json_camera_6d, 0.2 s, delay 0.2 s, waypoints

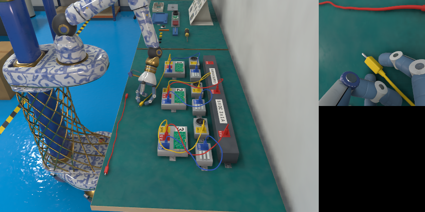R -86 -23 1291, -26 97 2, 34 8 94, 32, tips 0 29 103, 20 8 145, -20 8 145. Base. Camera 780, -2 -80 -61
{"arm": {"position": [-0.086, -0.023, 1.291], "rotation": [-0.904, -0.248, 0.349, 0.341, 0.077, 0.937], "gripper": 0.032, "thumb": [0.000, 0.029, 0.103], "index": [0.020, 0.008, 0.145], "middle": [-0.020, 0.008, 0.145]}, "base": [0.000, 0.000, 0.000]}

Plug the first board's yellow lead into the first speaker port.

{"arm": {"position": [-0.087, -0.021, 1.291], "rotation": [-0.907, -0.245, 0.341, 0.333, 0.074, 0.940], "gripper": 0.025, "thumb": [0.000, 0.029, 0.102], "index": [0.006, 0.009, 0.147], "middle": [-0.007, 0.008, 0.147]}, "base": [0.000, 0.000, 0.000]}
